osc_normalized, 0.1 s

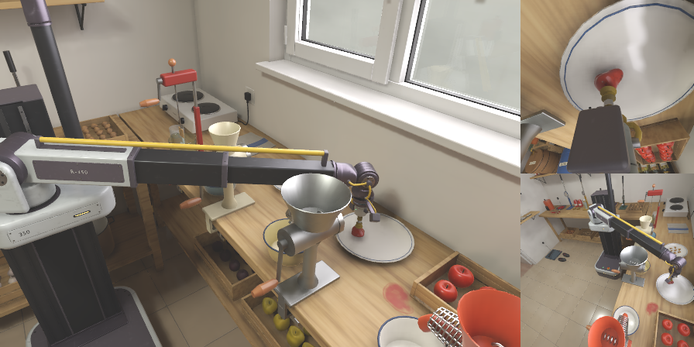R 590 846 903, 2 3 -100, 19 98 4, 40. Camera 1165 73 1669, -70 48 -53, 56 83 -1

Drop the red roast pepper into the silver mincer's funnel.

[0.000, 0.000, -0.019, 0.000, 0.000, 0.000, 1.00]
